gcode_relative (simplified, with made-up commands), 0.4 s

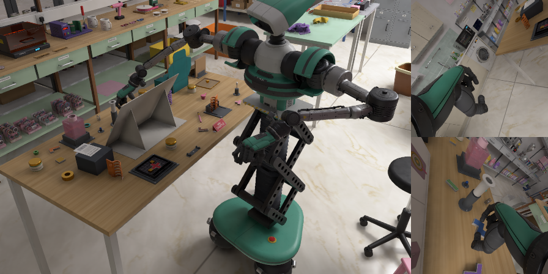R 407 -667 50, -1 0 -100, 93 -36 -1, 17, tips 17 24 107, 18 68 108, 6 44 63, -10 42 57, -22 41 52. L 507 280 230, 33 4 -94, -84 47 -28, 18, tips 17 -24 106, 17 -70 108, 6 -44 74, -10 -40 66, -21 -39 60. Base. Camera 1312 954 1004, -57 -62 -53, -74 68 0

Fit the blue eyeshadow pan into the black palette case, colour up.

T1 G91 G1 X8.0 Y37.5 Z72.5 A-2.5 B-1.7 C4.8 S1.9
T1 M100 (ring) -0.9 1.2 -0.9
T1 M100 (little) -0.5 1.3 -1.2
T2 G91 G1 X0.0 Y0.0 Z0.0 A0.0 B0.0 C0.0 S18.2
